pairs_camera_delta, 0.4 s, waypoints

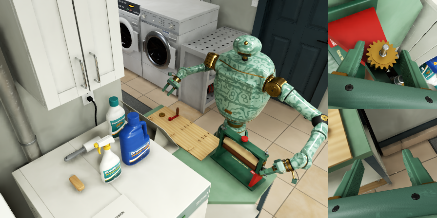R 16 -135 2170, -64 76 7, -55 -52 65, 62. L 551 357 1478, -80 41 44, -57 -28 -77, 56. Base. Camera 2098, 1 -79 -61

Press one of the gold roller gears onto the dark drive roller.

R: position x=+0 y=+0 z=+0 | L: position x=+26 y=+3 z=-13 rotation rx=-1.0 ry=+0.2 rz=+1.0 grip=-1 | base forward=+0 left=+0 turn_left=+0.0
